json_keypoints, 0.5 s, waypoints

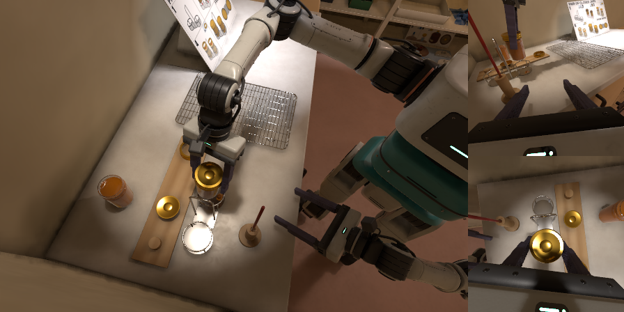R 527 -393 1041, 23 11 -97, 29 -96 -4, 73. L 401 -212 967, 11 -92 -37, -99 -12 0, 92. Base. Camera 671 -191 1621, -36 -32 -88, -71 70 4
{"right": {"points": [498.9, -407.0, 1156.5, 513.5, -348.8, 1042.6, 540.2, -438.0, 1038.6]}, "left": {"points": [388.3, -101.9, 1012.1, 345.8, -218.9, 967.2, 456.7, -205.8, 967.1]}, "base": [0.0, 0.0, 0.000]}

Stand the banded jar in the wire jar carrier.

{"right": {"points": [503.0, -411.4, 1148.8, 513.5, -351.0, 1037.5, 538.1, -430.2, 1028.1]}, "left": {"points": [388.0, -101.7, 1012.3, 345.5, -218.7, 967.4, 456.5, -205.6, 967.3]}, "base": [-0.1, 0.1, 0.000]}
